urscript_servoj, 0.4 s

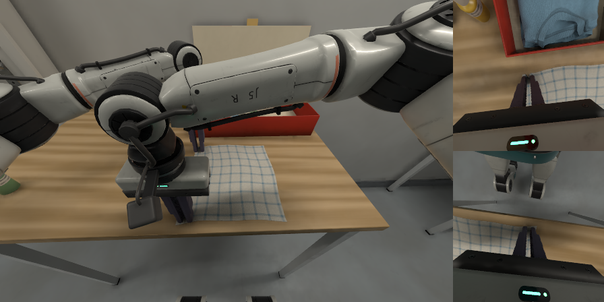R joints 111 -3 -94 100 -70 82 -81, 302 93 834, 1 0 -100, -3 100 0, 10. L joints 96 20 -86 75 93 -97 58, 531 92 834, 1 0 -100, 4 -100 0, 11. Torso joints 195. Base. Head 0 43. Camera 152 0 1169, 73 0 -68, 0 -100 0
servoj([1.9368, -0.0562, -1.6390, 1.7405, -1.2273, 1.4271, -1.4103]) # right
rq_move(236) # right
servoj([1.6743, 0.3406, -1.4958, 1.3072, 1.6316, -1.7014, 1.0105]) # left
rq_move(234) # left
set_torso([0.195])
set_base([0.000, 0.000, 0.0000])
set_head([-0.0008, 0.7493])

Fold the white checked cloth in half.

servoj([1.9327, -0.0382, -1.6422, 1.7578, -1.2280, 1.4252, -1.4119]) # right
rq_move(247) # right
servoj([1.6712, 0.3244, -1.4963, 1.2909, 1.6333, -1.7028, 1.0109]) # left
rq_move(245) # left
